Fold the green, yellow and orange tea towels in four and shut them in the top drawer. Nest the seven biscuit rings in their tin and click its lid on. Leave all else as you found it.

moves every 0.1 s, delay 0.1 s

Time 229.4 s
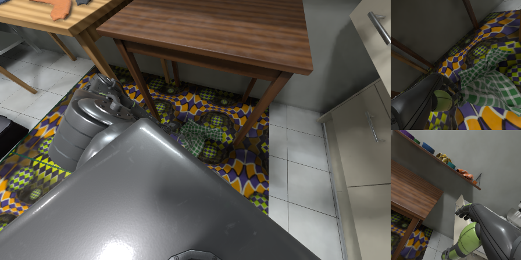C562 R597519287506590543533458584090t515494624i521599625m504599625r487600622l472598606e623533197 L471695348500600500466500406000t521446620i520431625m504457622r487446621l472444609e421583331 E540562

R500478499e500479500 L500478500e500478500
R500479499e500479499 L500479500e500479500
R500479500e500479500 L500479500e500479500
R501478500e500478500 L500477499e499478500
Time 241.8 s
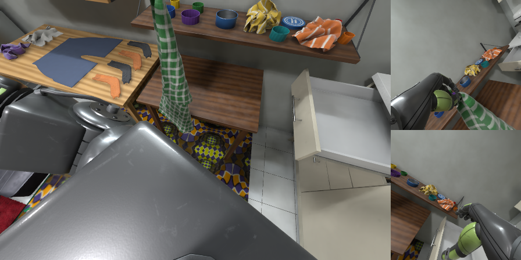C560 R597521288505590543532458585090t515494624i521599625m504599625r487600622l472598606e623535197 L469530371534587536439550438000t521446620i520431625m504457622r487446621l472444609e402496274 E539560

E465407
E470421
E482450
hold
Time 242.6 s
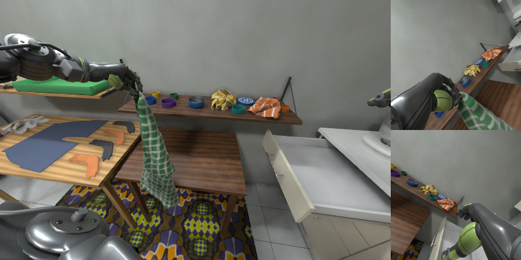C535 R586530297498590543518458589090t515494624i521599625m504599625r487600622l472598606e627544213 L447539359528587541450550429000t521446620i520431625m504457622r487446621l472444609e396505253 E530535

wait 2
L501497500501500499500
L502493503502501498500e500499503
L503489507503502497500e502498506
L504486512505502496500e502497509
L505482515506501495500e502498512
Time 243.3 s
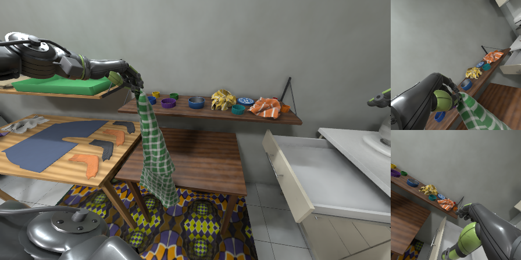C535 R586530297498590543518458589090t515494624i521599625m504599625r487600622l472598606e627543213 L448536362532585543450553432000t521446620i520431625m504457622r487446621l472444609e397504254 E530535

L504477519508501495500e502497514
L502475521509500494500e502498515
L501474523510499493500e502498516
L499474524510498493500e502499517
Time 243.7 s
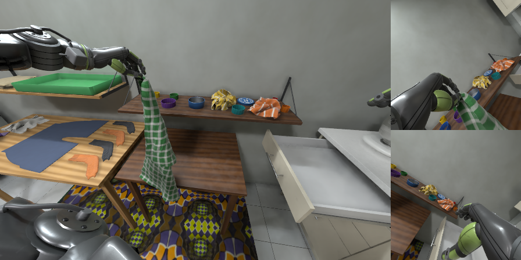C535 R586530297498590543518458589090t515494624i521599625m504599625r487600622l472598606e627544213 L449526371539576552455565439000t521446620i520431625m504457622r487446621l472444609e398503260 E530535

L496474525510497494500e502500517
L495475524509496494500e502500516
L494478522508496494500e502501515
L493481519507496495500e501502513
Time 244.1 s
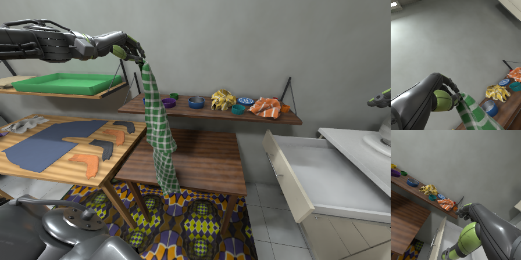C535 R586530297498590543518458589090t515494624i521599625m504599625r487600622l472598606e627544212 L448515382542565563464576446000t521446620i520431625m504457622r487446621l472444609e399502267 E530535

L493485515506495496500e500502510
L494488511505496497500i500516495e500501508
L496492506503498498500
L498495502
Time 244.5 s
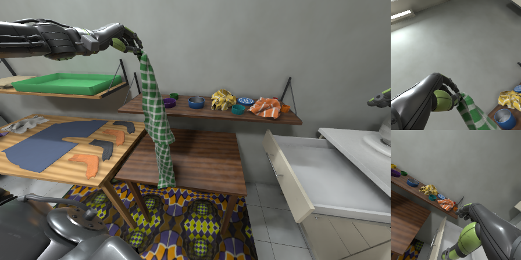C535 R586530297498590543518458589090t515494624i521599625m504599625r487600622l472598606e627544212 L445510389542558570471581450000t521445620i520431625m504457622r487446621l472444609e400502272 E530535

L500497499501499500500
hold
hold
hold
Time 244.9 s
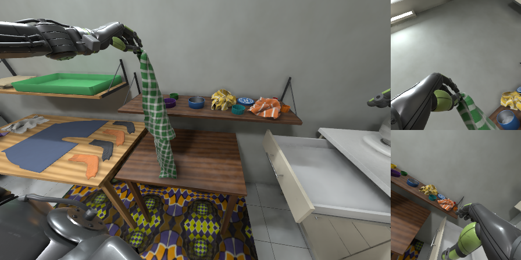C535 R586530297498590543518458589090t515494624i521599625m504599625r487600622l472598606e627544212 L445509390541557571471582450000t521445620i520431625m504457622r487446621l472444609e400503272 E530535

hold
hold
L500498497
hold
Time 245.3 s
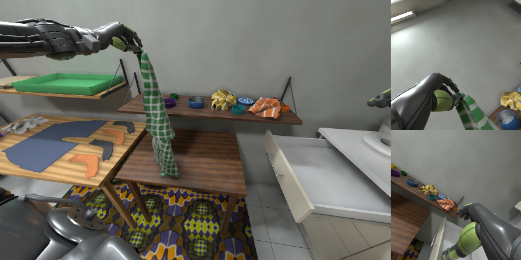C535 R586530297498590543518458589090t515494624i521599625m504599625r487600622l472598606e627544212 L445509390541557571471582450000t521445620i520431625m504457622r487446621l472444609e400503272 E530535

hold
hold
hold
hold
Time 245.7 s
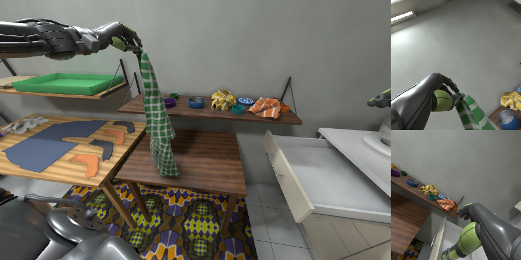C535 R586530297498590543518458589090t515494624i521599625m504599625r487600622l472598606e627544212 L445509390541557571471582450000t521445620i520431625m504457622r487446621l472444609e400503272 E530535

hold
hold
hold
hold
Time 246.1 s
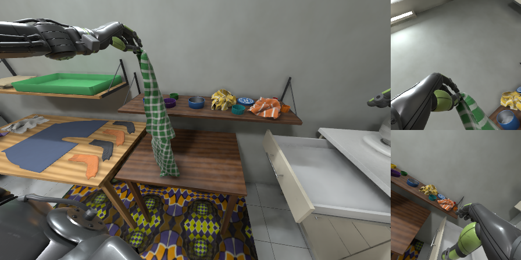C535 R586530297498590543518458589090t515494624i521599625m504599625r487600622l472598606e627544212 L445509390541557571471582450000t521445620i520431625m504457622r487446621l472444609e400503272 E530535

hold
hold
hold
hold
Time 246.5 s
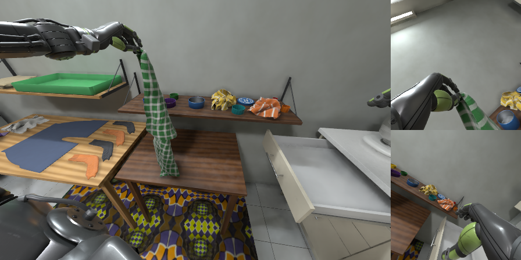C535 R586530297498590543518458589090t515494624i521599625m504599625r487600622l472598606e627544212 L445509390541557571471582450000t521445620i520431625m504457622r487446621l472444609e400503272 E530535

hold
hold
hold
hold
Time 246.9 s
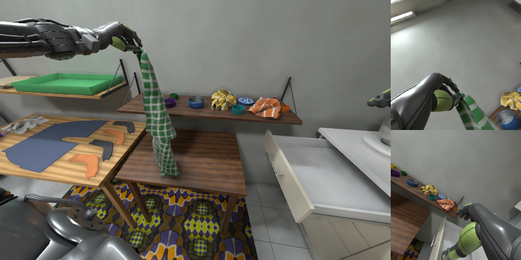C535 R586530297498590543518458589090t515494624i521599625m504599625r487600622l472598606e627544212 L445509390541557571471582450000t521445620i520431625m504457622r487446621l472444609e400503272 E530535

hold
hold
hold
hold
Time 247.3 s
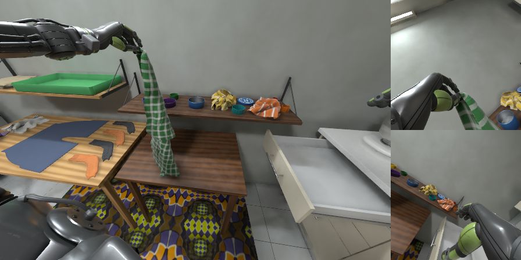C535 R586530297498590543518458589090t515494624i521599625m504599625r487600622l472598606e627544212 L445509390541557571471582450000t521445620i520431625m504457622r487446621l472444609e400503272 E530535

hold
Le496505501
L500499498e490511503
L500499498e488514504
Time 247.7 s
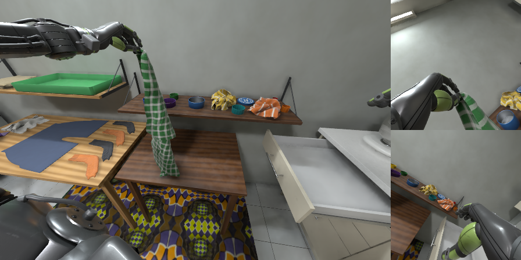C535 R586530297498590543518458589090t515494624i521599625m504599625r487600622l472598606e627544213 L445509390541557571471582450000t521445620i520431625m504457622r487446621l472444609e399503272 E530535

Le490513504
Le492511504
Le493510503
Le493509503
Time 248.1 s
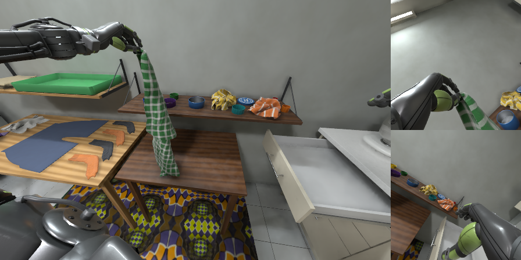C535 R586530297498590543518458589090t515494624i521599625m504599625r487600622l472598606e627544212 L445509390541557571471582451000t521445620i520431625m504457622r487446621l472444609e395509274 E530535

Le494509503
Le495508503
L500500498499500500500e495508503
Le495508504
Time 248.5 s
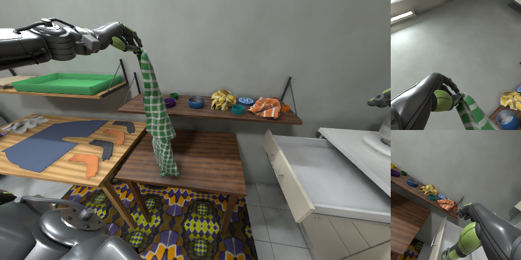C535 R586530297498590543518458589090t515494624i521599625m504599625r487600622l472598606e627544212 L445509390541557571471582451000t521445620i520431625m504457622r487446621l472444609e392512275 E530535

hold
Le496508504
Le495510504
Le495510505
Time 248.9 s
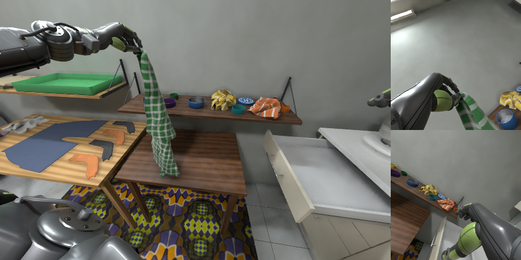C535 R586530297498590543518458589090t515494624i521599625m504599625r487600622l472598606e627544212 L445509390541557571471582450000t521445620i520431625m504457622r487446621l472444609e390516276 E530535

Le495510504
Le495511505
Le495512506
Le495513506
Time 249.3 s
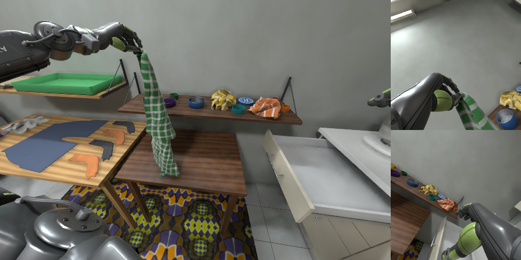C535 R586530297498590543518458589090t515494624i521599625m504599625r487600622l472598606e627544213 L445509390542557571471582450000t521445620i520431625m504457622r487446621l472444609e388520278 E530535

L500499498e494515506
Le496512506
hold
hold
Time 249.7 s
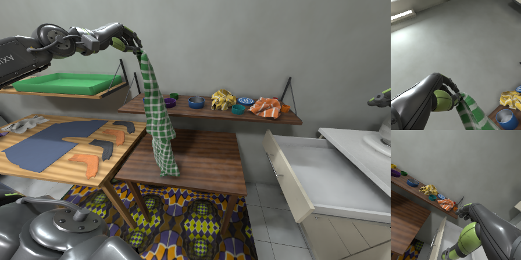C535 R586530297498590543518458589090t515494624i521599625m504599625r487600622l472598606e627543212 L445509390542557571471582450000t521445620i520431625m504457622r487446621l472444609e386526280 E530535

hold
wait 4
L500495498501500500500
L500492498503500499500
L500489498505499498500
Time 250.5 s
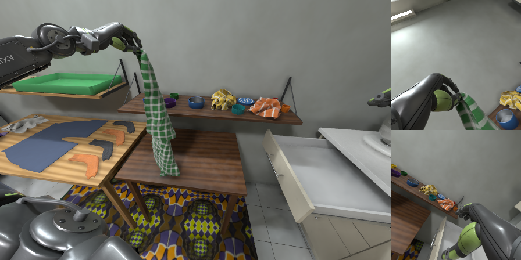C535 R586530297498590543518458589090t515494624i521599625m504599625r487600622l472598606e627543212 L445509390542557571471582451000t521445620i520431625m504457622r487446621l472444609e386526280 E530535

L499487498506499497500e501496497
L499485498506499496500e501495497
L499484498507499496500e501496498
L499484498507499497500
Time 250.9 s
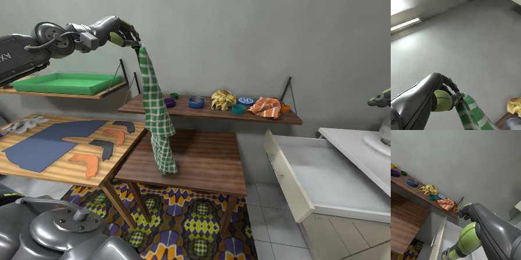C535 R586530297498590543518458589090t515494624i521599625m504599625r487600622l472598606e627544213 L444504390543549576476587457000t521445620i520431625m504457622r487446621l472444609e386525280 E530535

L499485498507499497500
L498484498507499496500
L498485497507499496500
L497484497508499496500
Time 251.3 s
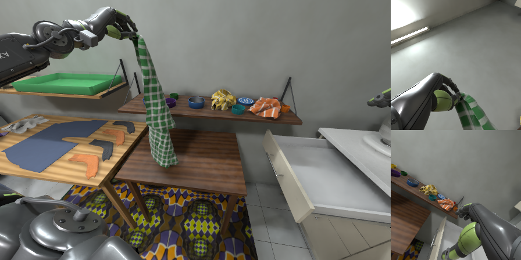C535 R586530297498590543518458589090t515494624i521599625m504599625r487600622l472598606e627544213 L444498390544541580480591465000t521445620i520431625m504457622r487446621l472444609e386525280 E530535

L497484497508498496500
L497484497507498496500
L498485496507499496500e498508505
L497485496507499496500e497512507
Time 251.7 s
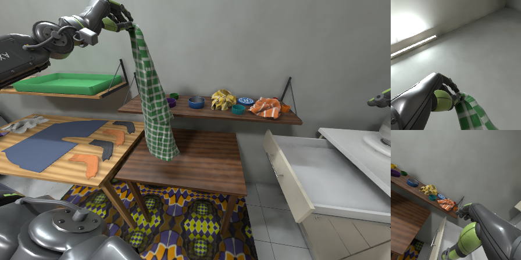C535 R586530297498590543518458589090t515494624i521599625m504599625r487600622l472598606e628544212 L442491390544528585487596475000t521445620i520431625m504457622r487446621l472444609e386526280 E530535

L496486496507499496500
L496485495507498496500
L496485495507498496500
L496485495507498496500
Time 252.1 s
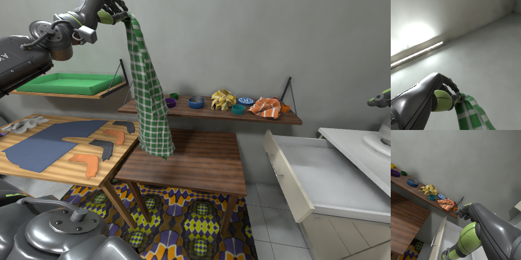C535 R586530297498590543518458589090t515494624i521599625m504599625r487600622l472598606e628544212 L440485389544516589493599485000t521445620i520431625m504457622r487446621l472444609e384530282 E530535

L495487496506498496500
L493492499503496497500
L490498503500494498500
L489501505498493498500
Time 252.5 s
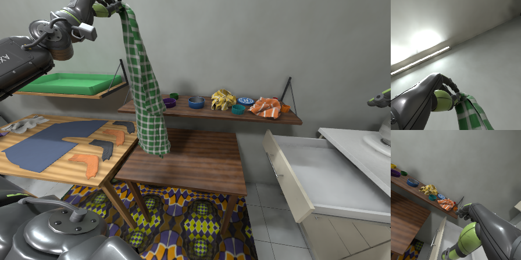C535 R586530297498590543518458589090t515494624i521599625m504599625r487600622l472598606e627544212 L437480388540507591499600492000t521445620i520431625m504457622r487446621l472444609e384532283 E530535

L489502505496493498500
L490504505495494499500
L491505504495494499500
L492507504495494500500
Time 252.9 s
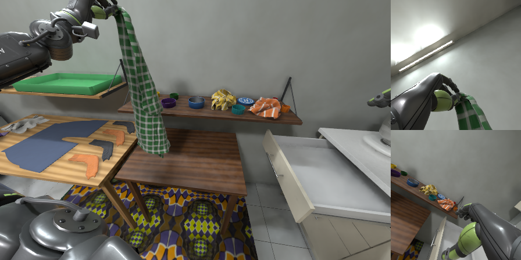C535 R586530297498590543518458589090t515494624i521599625m504599625r487600622l472598606e627544212 L432482392532511594502599487000t521445620i520431625m504457622r487446621l472444609e386524279 E530535

L493508504495495500500
L494509504494495501500
L495510504493496501500
L497510503493497502500
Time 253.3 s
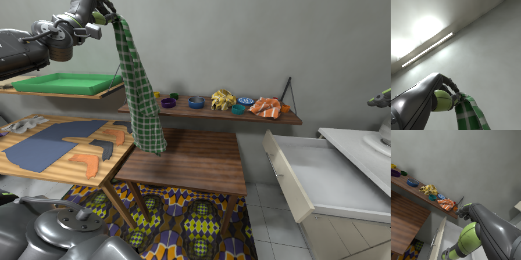C535 R586530297498590543518458589090t515494624i521599625m504599625r487600622l472598606e627544212 L429486395524519595504598479000t521445620i520431625m504457622r487446621l472444609e389517276 E530535

L498511502493498502500
L499511501492499502500
L500512500492500502500
L501512500493500502500
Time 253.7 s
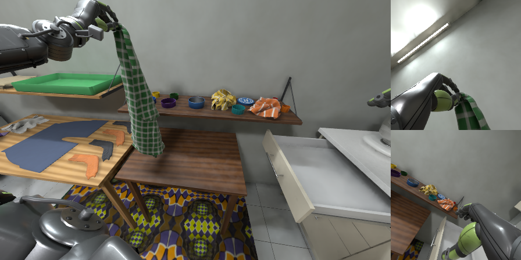C535 R586530297498590543518458589090t515494624i521599625m504599625r487600622l472598606e627544212 L427491396521529593502595470000t521445620i520431625m504457622r487446621l472444609e393511274 E530535

L503513500493500503500
L502513499493500503500
L502512498493501503500
L503512498493501503500
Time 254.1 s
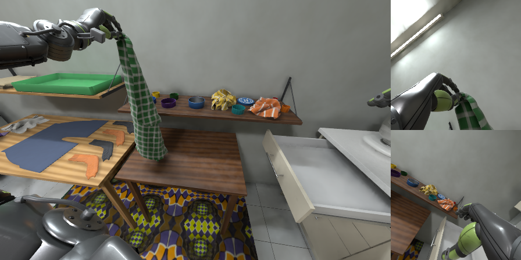C535 R586530297498590543518458589090t515494624i521599625m504599625r487600622l472598606e627544212 L428499397520541589498591458000t521445620i520431625m504457622r487446621l472444609e395507273 E530535

L503511498493501503500
L504511497493502503500
L504511496493503503500
L506511495493504503500
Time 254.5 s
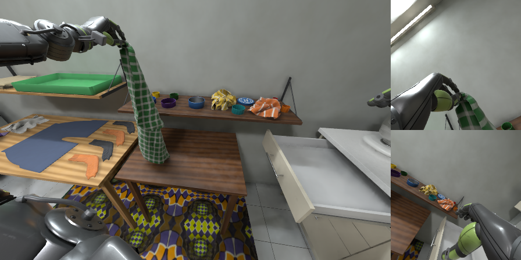C535 R586530297498590543518458589090t515494624i521599625m504599625r487600622l472598606e627544212 L429505397519552583493586449000t521445620i520431625m504457622r487446621l472444609e398504272 E530535

L507510495494504503500
L506510495495504503500
L505510495494504503500
L504511494494503503500
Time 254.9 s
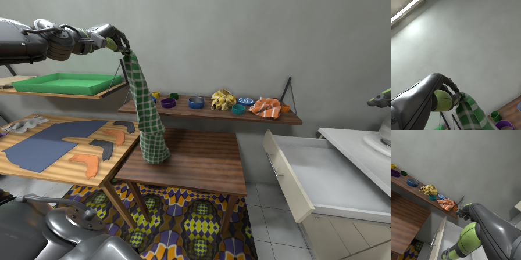C535 R586530297498590543518458589090t515494624i521599625m504599625r487600622l472598606e627544213 L432511395521560577486580441000t521445620i520431625m504457622r487446621l472444609e398504272 E530535

L503511494494502504500
L504511494494503504500
L504510493494504504500
L504510493494504504500
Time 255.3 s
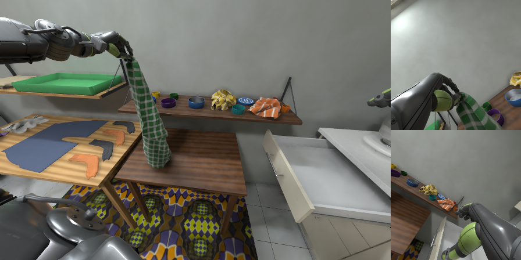C535 R586530297498590543518458589090t515494624i521599625m504599625r487600622l472598606e627544213 L433516394521568570479573435000t521445620i520431625m504457622r487446621l472444609e400502271 E530535

L504509493495504504500
L505508493495504503500
L505507493496504503500
L504505494497503502500
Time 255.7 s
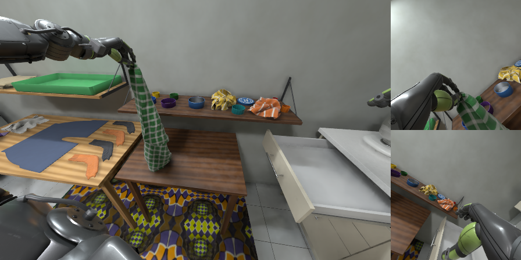C535 R586530297498590543518458589090t515494624i521599625m504599625r487600622l472598606e627544213 L435521391521575563472566431000t521445620i520431625m504457622r487446621l472444609e400502271 E530535

L503504495497502501500
L501501496498501501500
hold
hold
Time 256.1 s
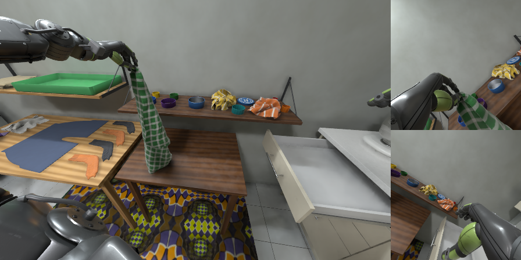C535 R586530297498590543518458589090t515494624i521599625m504599625r487600622l472598606e627544212 L436524389521578559467562429000t521445620i520431625m504457622r487446621l472444609e400502271 E530535

hold
hold
hold
hold
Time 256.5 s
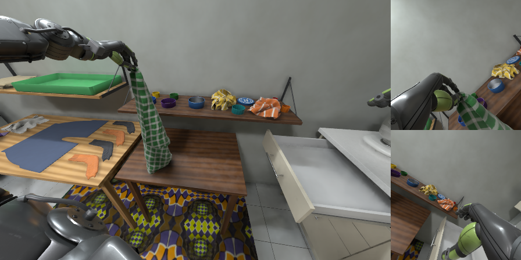C535 R586530297498590543518458589090t515494624i521599625m504599625r487600622l472598606e627544213 L436524389521578559467562429000t521445620i520431625m504457622r487446621l472444609e401502271 E530535

hold
hold
hold
hold
